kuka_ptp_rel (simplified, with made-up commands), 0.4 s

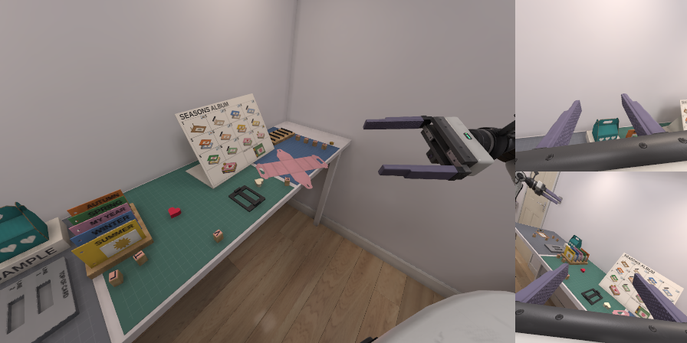R joints -23 54 63 97 -41 88 -75, 353 -432 1083, 56 82 -8, 80 -51 32, 128. L joints 3 47 68 135 -105 84 24, 394 479 1168, 99 0 -12, 4 -94 34, 80. Torso joints 278. Base. Head -26 36. Camera 149 -38 1264, 73 -35 -58, -43 -90 0

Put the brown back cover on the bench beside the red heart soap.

L: PTP_REL {A1 -2.43, A2 7.03, A3 -19.30, A4 -4.61, A5 -24.35, A6 2.55, A7 29.29}
